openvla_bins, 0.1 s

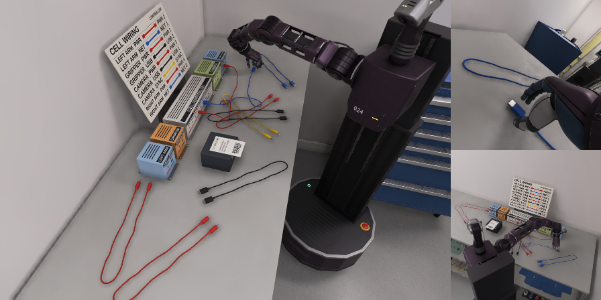R 149 -442 1503, 1 53 85, 100 4 -4, 33, tips 12 16 104, 20 62 105, 6 62 105, -8 33 56, -18 33 50. Base. Camera 831, 0 -68 -73

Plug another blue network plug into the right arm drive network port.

128 130 130 128 128 128 105 128 128 128 128 128 128 128 128 128 128 128 128 128 128 128 128 128 128
